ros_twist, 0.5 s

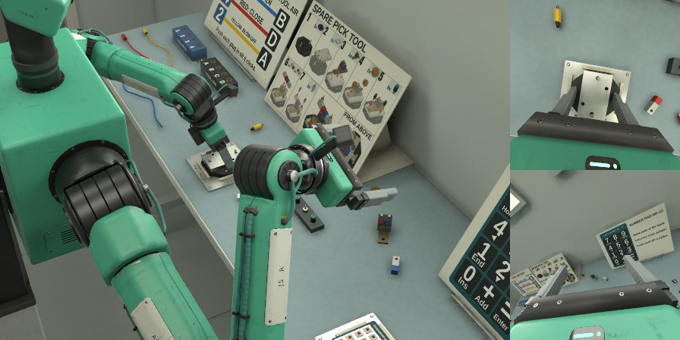R 434 -425 1359, 90 18 -40, 4 -94 -34, 110. L 467 209 919, 32 0 -95, -1 -100 0, 70. Base. Camera -122 -1189 2125, 33 69 -64, 89 -45 -2

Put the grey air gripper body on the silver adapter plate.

right_twist: {linear: {x: -0.001, y: 0.000, z: 0.000}, angular: {x: 0.00, y: 0.00, z: 0.00}}
right_gripper: {position: 0.110}
left_twist: {linear: {x: 0.042, y: -0.073, z: 0.075}, angular: {x: -0.03, y: -0.07, z: -0.13}}
left_gripper: {position: 0.040}
cmd_vel: {linear: {x: 0.000, y: 0.000}, angular: {z: 0.000}}
